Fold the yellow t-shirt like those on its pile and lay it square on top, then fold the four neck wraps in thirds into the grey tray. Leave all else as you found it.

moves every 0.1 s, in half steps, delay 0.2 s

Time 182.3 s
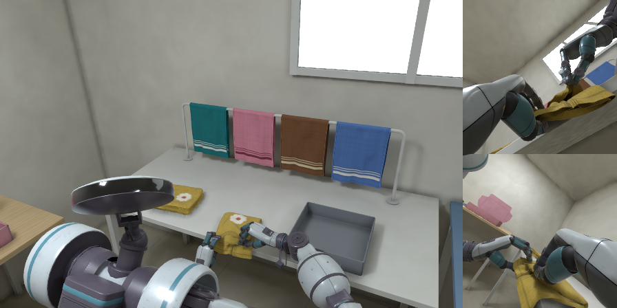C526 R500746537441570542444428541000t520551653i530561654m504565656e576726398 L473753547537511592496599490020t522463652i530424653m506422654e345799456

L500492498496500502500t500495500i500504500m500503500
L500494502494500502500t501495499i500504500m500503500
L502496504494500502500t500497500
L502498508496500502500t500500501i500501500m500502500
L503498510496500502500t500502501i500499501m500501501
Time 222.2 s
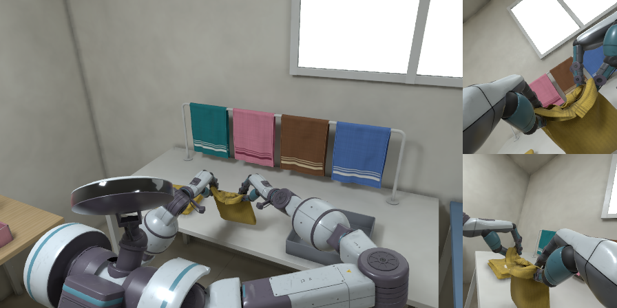C526 R503702558446570546485438577002t521544654i528566655m506566655e583671410 L472701572533570563468571438000t522456653i528434655m507438653e376774523

R511470519496500502500 L509470519494500504500
R509474517496502502500 L507472516496500504500
R507480514496502502500 L507478514496500502500
R505484510 L505484510496500502500
R504488506 L504490508
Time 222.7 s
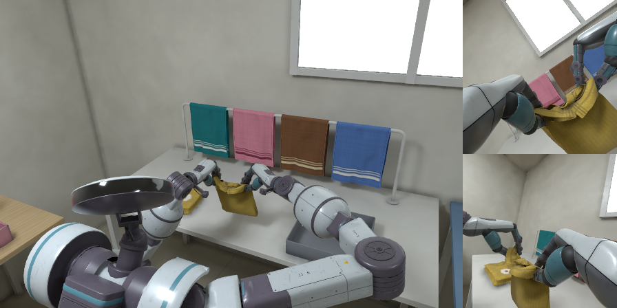C526 R506694563445571544487441580002t520544654i528566655m506566655e582665414 L475693578531575558465566433000t522456653i528434655m507438653e385764532

R504494504500500500500 L502494504
hold
hold
hold
hold
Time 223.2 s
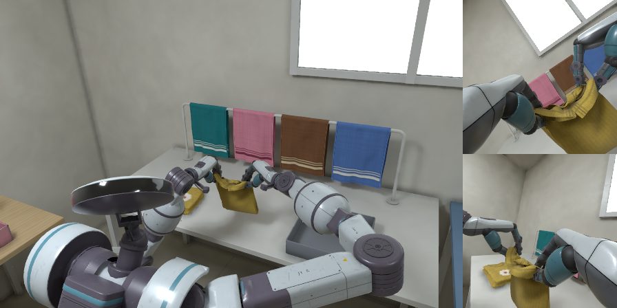C526 R507691565444571543487442580002t520544654i528566655m506566655e582664415 L476691579530577557465564432000t522456653i528434655m507438653e388762534

hold
hold
hold
hold
hold
hold
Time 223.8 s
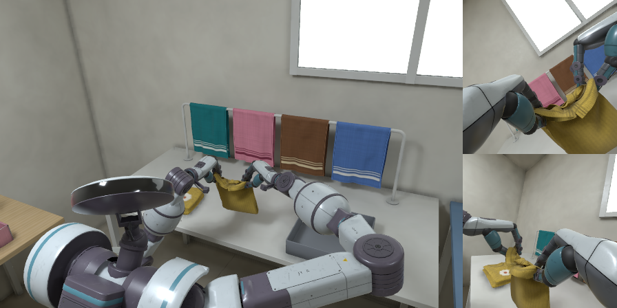C526 R507691565444571543487442580002t520544654i528566655m506566655e582664415 L476691579530576557465564432000t522456653i528434655m507438653e388762534

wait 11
B501503500
B501507500
B502511500
B503515500
B503518500
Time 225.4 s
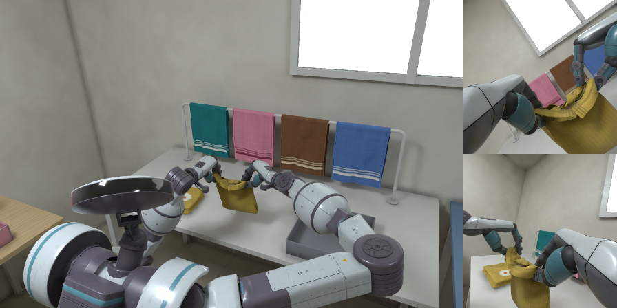C526 R506691565444571543487442580002t520544654i528566655m506566655e581664416 L476691580530576557464564432000t522456653i528434655m507438653e387762535

B503521499
B504525499
B505528499
B505530500
B506532500
